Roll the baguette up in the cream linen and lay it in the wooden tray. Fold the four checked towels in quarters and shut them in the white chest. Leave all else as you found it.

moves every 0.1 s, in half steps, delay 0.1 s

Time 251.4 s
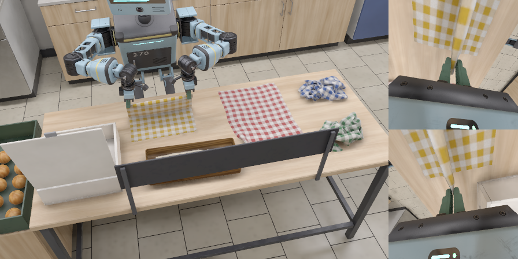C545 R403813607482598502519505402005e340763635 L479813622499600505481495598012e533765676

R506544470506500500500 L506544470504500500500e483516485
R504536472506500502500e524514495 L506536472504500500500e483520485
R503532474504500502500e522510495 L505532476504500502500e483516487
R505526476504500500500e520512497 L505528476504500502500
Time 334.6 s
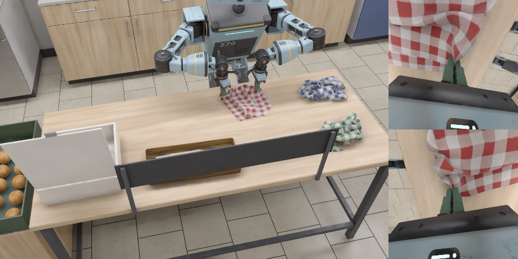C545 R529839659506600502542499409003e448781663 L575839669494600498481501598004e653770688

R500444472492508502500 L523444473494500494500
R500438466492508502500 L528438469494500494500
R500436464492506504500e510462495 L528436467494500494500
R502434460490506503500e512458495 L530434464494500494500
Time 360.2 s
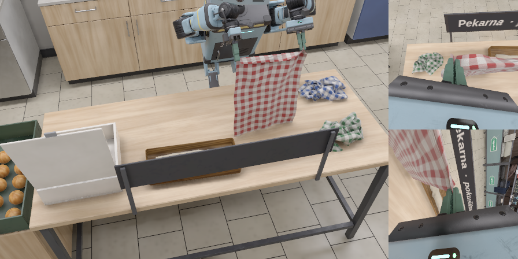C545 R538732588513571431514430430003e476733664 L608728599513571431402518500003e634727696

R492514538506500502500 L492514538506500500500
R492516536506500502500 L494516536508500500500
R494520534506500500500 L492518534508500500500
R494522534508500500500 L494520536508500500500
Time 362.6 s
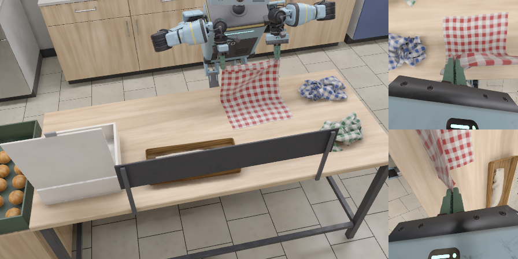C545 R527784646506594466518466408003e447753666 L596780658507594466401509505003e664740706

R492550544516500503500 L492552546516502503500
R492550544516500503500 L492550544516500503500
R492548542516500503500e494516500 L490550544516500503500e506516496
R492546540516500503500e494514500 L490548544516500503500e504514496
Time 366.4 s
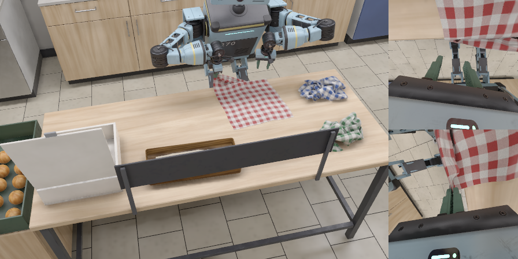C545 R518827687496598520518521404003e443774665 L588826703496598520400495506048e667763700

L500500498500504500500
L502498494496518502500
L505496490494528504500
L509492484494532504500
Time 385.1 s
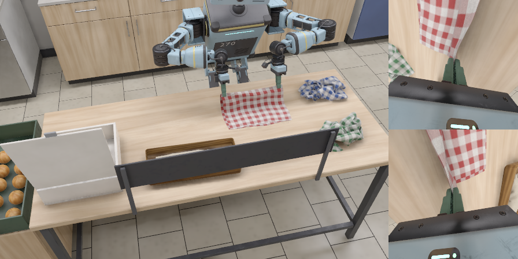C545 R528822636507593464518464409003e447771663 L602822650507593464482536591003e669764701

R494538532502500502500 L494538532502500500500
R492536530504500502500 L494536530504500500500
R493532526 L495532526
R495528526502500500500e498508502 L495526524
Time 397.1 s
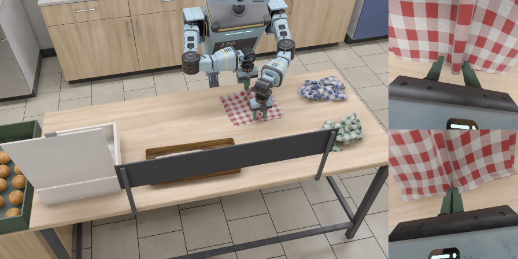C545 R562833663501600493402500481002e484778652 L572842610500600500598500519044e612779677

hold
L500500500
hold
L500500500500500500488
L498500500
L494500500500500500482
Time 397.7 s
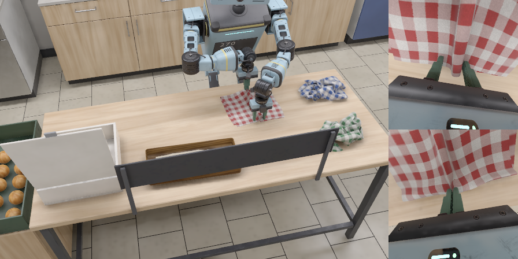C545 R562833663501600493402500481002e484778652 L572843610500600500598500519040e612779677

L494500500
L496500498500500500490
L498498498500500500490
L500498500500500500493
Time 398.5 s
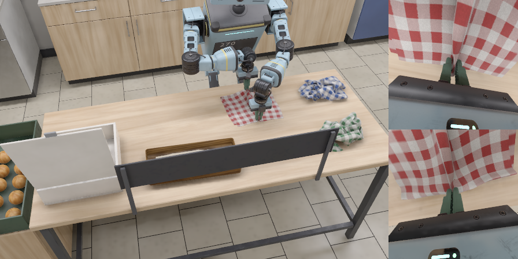C545 R562833663501600493402500481002e484778652 L571842610500600500598500519010e611779677

hold
hold
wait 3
L500492500
L500480502
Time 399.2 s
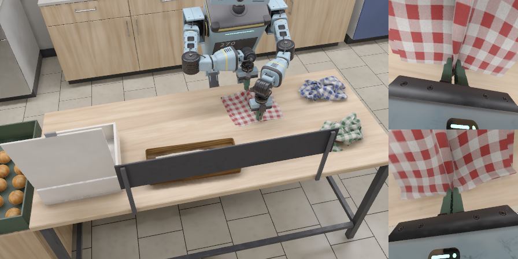C545 R562833663501600493402500481002e484778652 L572842610500600500598500519007e611779677

L502466502
L502460502
L500464502
L500474500
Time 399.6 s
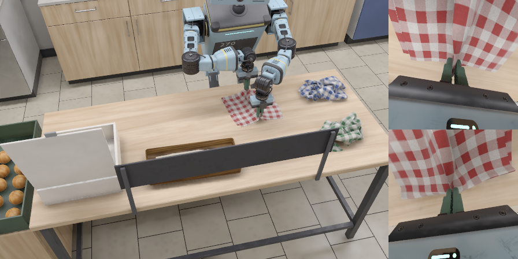C545 R562833663501600493402500481002e484778652 L572836611500600500598500519007e613776677

L502486500
hold
L500500500
hold
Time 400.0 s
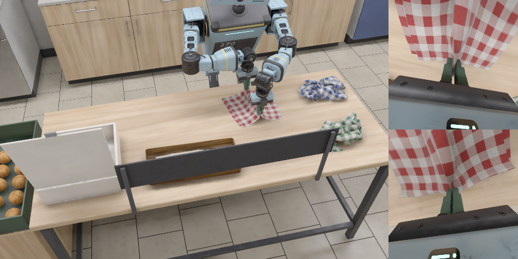C545 R562833663501600493402500481002e484778652 L572832611500600500598500519007e613774677

hold
R500494500 L500496500
R500486500 L500490500
R500474500 L500480502
R498466502 L500474502
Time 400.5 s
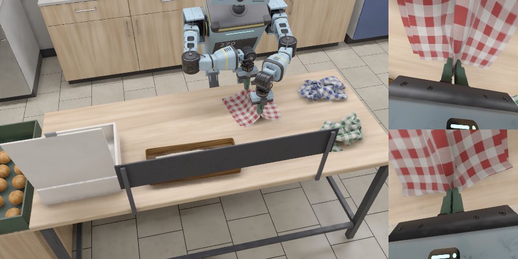C545 R562831663501600493402500481002e484777652 L572830611500600500598500519007e613774677

R498462502e500474500 L500468502
R498462502e498474500 L500466502
R498458502502496500500e498474502 L500464502500498500500e502472502
R496456502502494500500 L500460502500494500500
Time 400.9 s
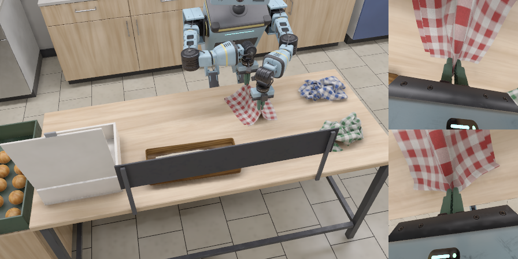C545 R562824663501600493402500481002e484772652 L572824611500600500598500519007e614770677

R494450500500494500500 L502452502500492500500
R494448500500494500500 L504452504500494500500
R494446502500492500500 L506448504500494500500
R492446502500492500500 L506446504500492500500
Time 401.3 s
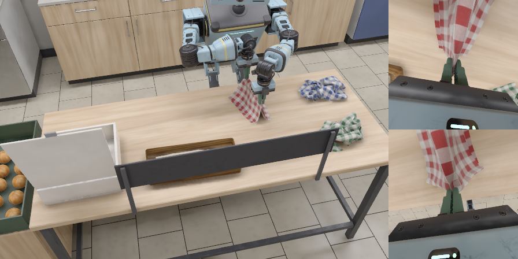C545 R560811663502600494403500476002e483766653 L573813612500600500597500524007e614764677

R490450499500494500500 L506452502500492500500
R488454497500492502500 L506456502500492500500
R486460495498482504500 L510460507500482502500
R484464491496472506500e488466507 L514464507498472506500
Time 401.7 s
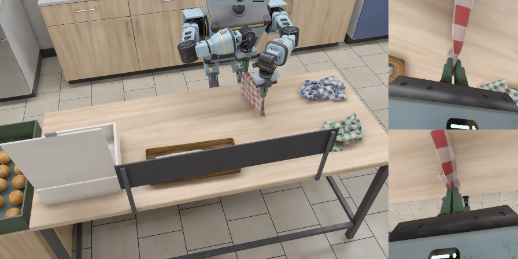C545 R558802663502600493404500471002e482761654 L574804612500600500596500529007e614759678

R481466485496466506500e481456511 L520468507496468508500
R477466481496466506500e481462511 L524468509496466508500
R475468477496468506500e479468511 L527468512498466508500
R472470470496466508500e475468513 L529472514498468508500
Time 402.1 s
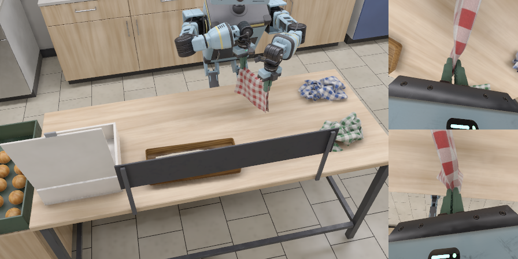C545 R554793660499600490415494447002e478753656 L578795614495600496584507553007e623755680

R470472466496466508500e471474512 L529474514498468506500
R470472466496466506500e475484509 L529474514498466506500e543482518
R470472464494466506500e473484511 L525474511496466508500
R472474464494466508500e473474515 L521474511496468508500
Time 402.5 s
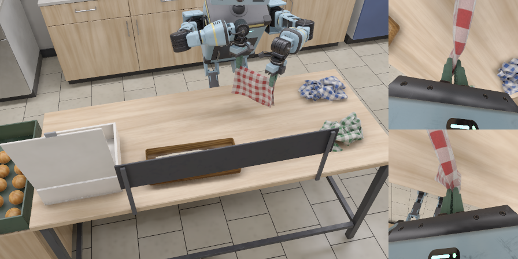C545 R548788653497599487430489430002e473748658 L584790617492599493570511570007e633752683

R474476465494466508500e479478513 L515476513498468506500
R476478465496468506500 L509478511498468506500
R476478461494468506500 L504478508494468506500
R478476459492468504500 L497476510492468504500
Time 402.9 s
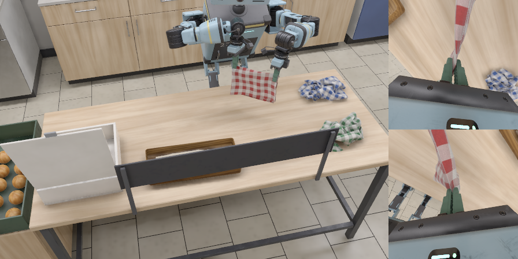C545 R541782644497598482453483414002e468745660 L588785619489598486547517586007e640749686

R478476455490470503500 L495476512492468502500
R479476449490470501500 L491476514492470500500
R479476445490470501500 L491476516490470501500
R479476445490470501500 L491478518490470501490
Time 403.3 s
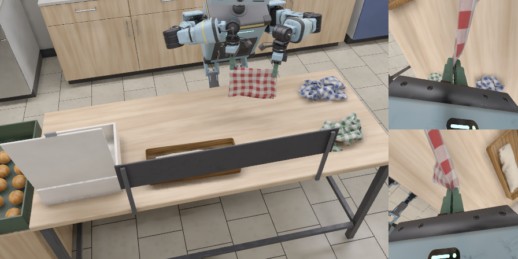C545 R537777634500597475474476406002e464745661 L586779622492597477526524594005e643746689

R483478447488470503500e484498505 L491480518492470502500e503474514
R485480449488470503500e486500505 L489480515492470502500
R486482455490470501500e486500505 L491482514492470502500
R488486461490470501500 L493486510490470501500
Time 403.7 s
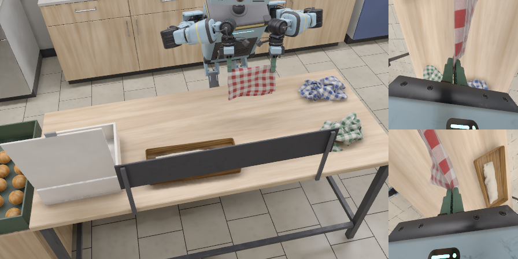C545 R533772622504595468496469405002e461746662 L584775626497595469504531595004e644741691

R492490471490470503500 L496490506490468501500
R495494482490472503500 L500494504492470502500
R499496490494482502500 L500496502496482500500
L500498502498494500500
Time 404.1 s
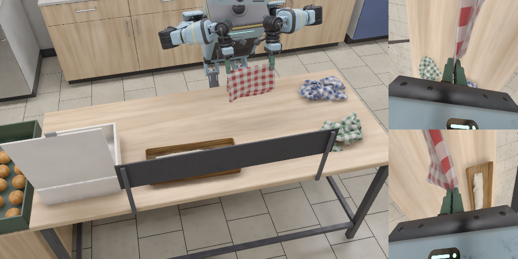C545 R532770617510593464517462409002e458747663 L583773627503593463483537591004e644738693

L502500500
hold
hold
hold
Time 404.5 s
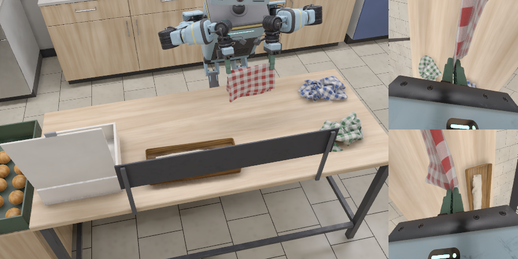C545 R532770617511593464518462409002e458747663 L584773627504593463482537591004e643737693

hold
hold
hold
hold
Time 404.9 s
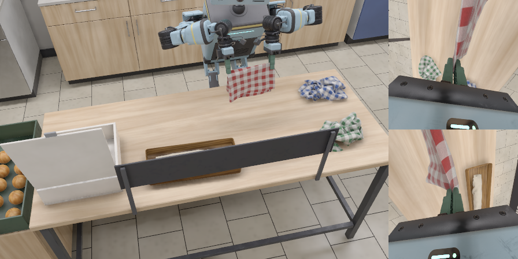C545 R532770617511593464518462409002e458747663 L583773627504593463482537591004e643737693

hold
hold
hold
hold
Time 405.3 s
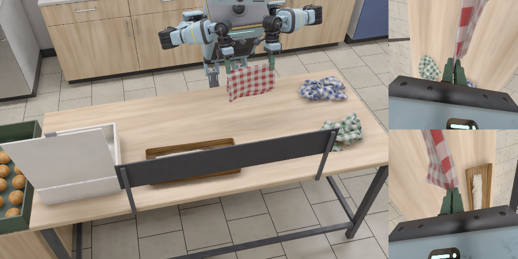C545 R532770617511593464517462409002e458747663 L583773627504593463482537591004e643737693

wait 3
B500498500
B501496500
B502494500
B502492500
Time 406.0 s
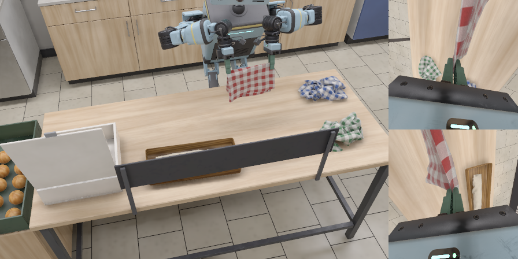C545 R532770617510593464518462409002e457747663 L583773627503593463482537591004e643737692

B502491500
B502489500
B503488500
B503486500
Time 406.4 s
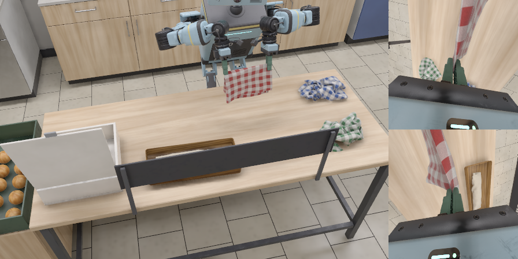C545 R528770615510593464517462409002e453747661 L580773625504593463482537591004e639737691

B504484500
B504483500
B504482500
B505480500
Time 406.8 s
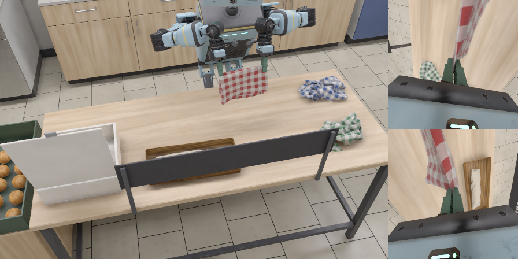C545 R522770612510593464517462409002e447747658 L574773623504593463482537591004e633737688

B505478500
B505477500
B506476500
B506474500
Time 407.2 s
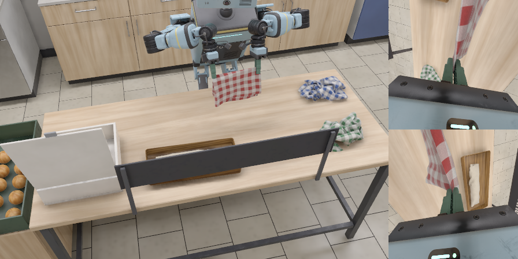C545 R514770609510593464517462409002e438747654 L565773619504593463482537591004e624737684

B506473500
B507472500
B507471500
B507469501
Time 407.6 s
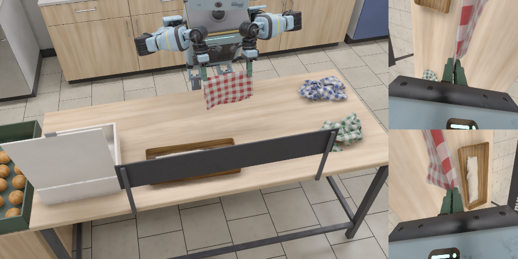C545 R503770604510593464517462409002e427747649 L555773614504593463482537591004e613737679

B507468501
B508467500
B508466500
B508465500
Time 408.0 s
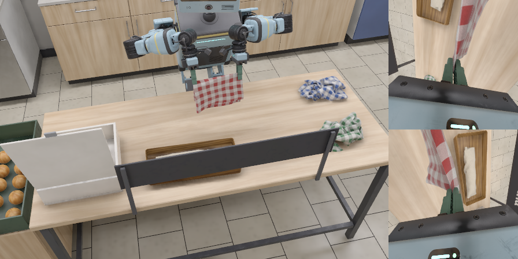C545 R488770597511593464518462409002e414747643 L540773607504593463482537591004e600737673

B508465500
B509464500
B509463500
B509462500
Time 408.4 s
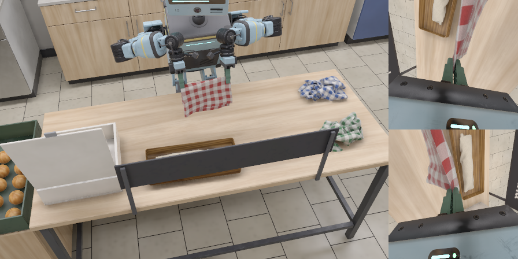C545 R474770591511593464518462409002e400747637 L526773601504593463482537591004e585737667

B509462500
B509461500
B509461500
B509460500
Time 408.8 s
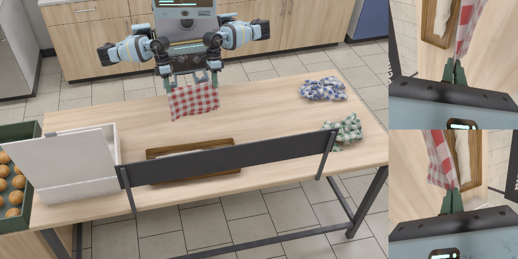C545 R458770583511593464518462409002e384747629 L510773594504593463482537591004e570737660

B509460500
B510459501
B510459501
B509460500
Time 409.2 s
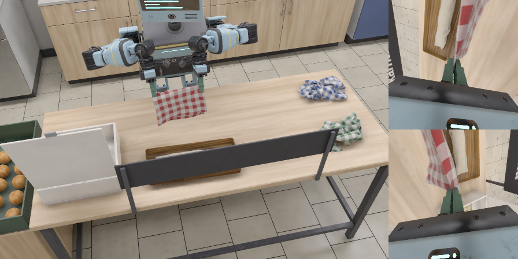C545 R444770577511593464518462409002e368747622 L496773587504593463482537591004e553737652

B509460500
B510459500
B510459500
B510459500
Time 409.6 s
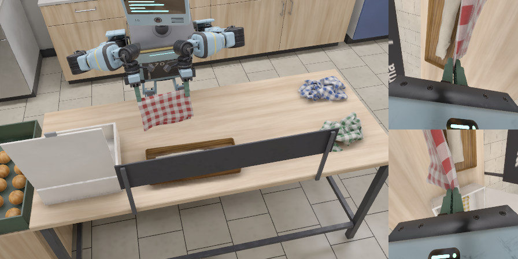C545 R427770570511593464518462409002e351747614 L479773580504593463482537591004e537737645

B509460500
R500500502 B509460500
B509460500
B509461500
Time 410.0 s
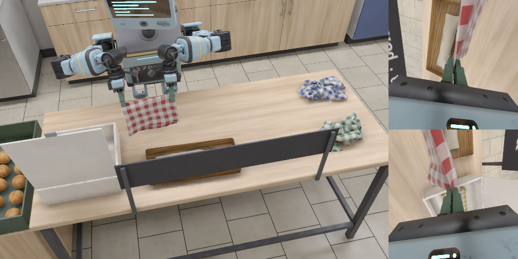C545 R409770561511593464518462409002e334747607 L460773571504593463482537591004e520737637

B509461500
B509462500
B509463500
B509463501
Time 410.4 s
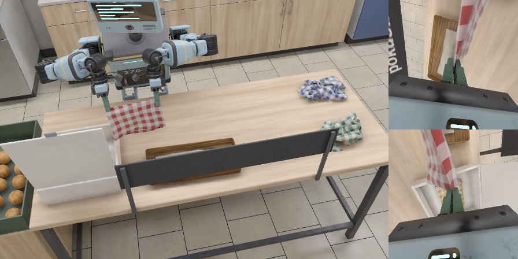C545 R394770555511593464518462409002e318747599 L446773565504593463482537591004e504737630

B508464501
B508465500
B508466500
B508467500
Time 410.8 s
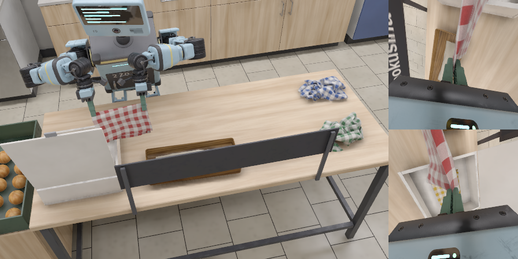C545 R378770547511593464518462409002e304747593 L430773557504593463482537591004e489737623

B508468500
B507469500
B507470500
B507471500
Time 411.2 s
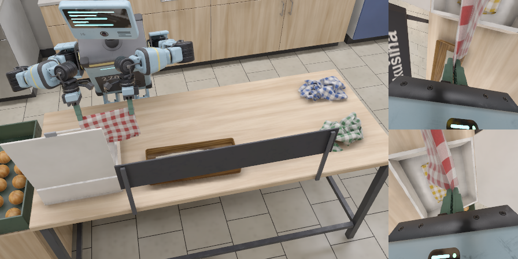C545 R365770541511593464518463409002e290747587 L416773551504593463482537591004e476737617

B506472500
B506473500
B506475500
B506477500
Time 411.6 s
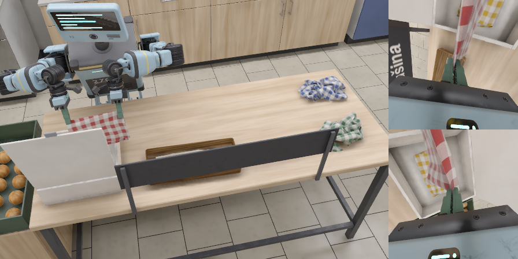C545 R353770536511593464518462409002e279747581 L405773546504593463482537591004e464737612

B505478500
B505479500
B504480500
B504482500
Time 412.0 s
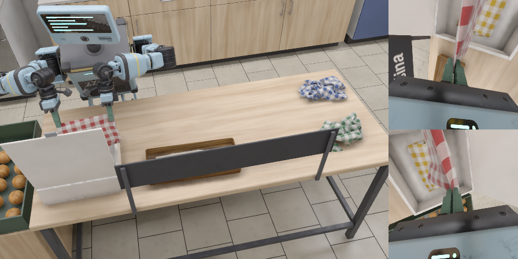C545 R344770531511593464518462409002e270747577 L396773542504593463482537591004e455737608

B504484500
B504485500
B503487500
B503489500
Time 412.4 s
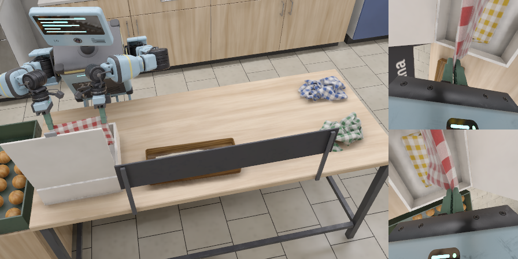C545 R337770528511593464518462409002e263747574 L389773538504593463482537591004e448737605

B502490500
B502492500
B501493500
B501495500
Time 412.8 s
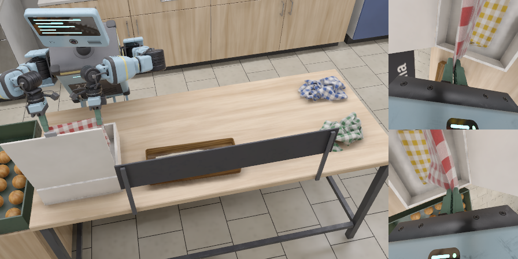C545 R333770527511593464518462409002e259747572 L385773537504593463482537591004e444737603

hold
B501499500
hold
hold
